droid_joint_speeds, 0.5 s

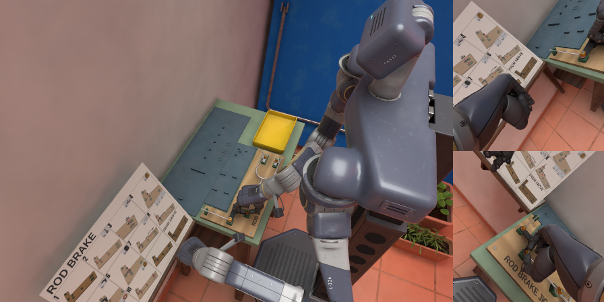R joints -10 9 -65 102 -25 -84 57, 289 108 27, 3 1 -100, 95 30 3, 4, tips 18 33 106, 18 59 108, 6 45 70, -10 42 62, -21 40 56. L joints -66 -50 76 111 66 -60 -29, 362 338 66, -1 0 -100, -90 43 1, 0, tips 21 -44 80, 18 -47 124, 6 -44 74, -10 -40 66, -22 -39 60. Torso joints 657. Base. Camera 138 635 1005, 26 -59 -76, -92 -39 0

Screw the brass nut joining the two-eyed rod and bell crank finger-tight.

[0.00, 0.00, 0.00, 0.00, 0.00, 0.00, 0.00, 1.00, -0.019, 0.008, 0.001, 0.016, -0.013, 0.001, 0.000, 0.000, 0.000, 0.000, 0.000, 0.000, 0.000, 0.000, 0.000, 0.00, 0.00, 0.00, 0.00, 0.00, 0.00, 0.00, 1.00, 0.000, 0.000, 0.000, 0.000, 0.000, 0.000, 0.000, 0.000, 0.000, 0.000, 0.000, 0.000, 0.000, 0.000, 0.000, 0.000, 0.000, 0.000, 0.000]
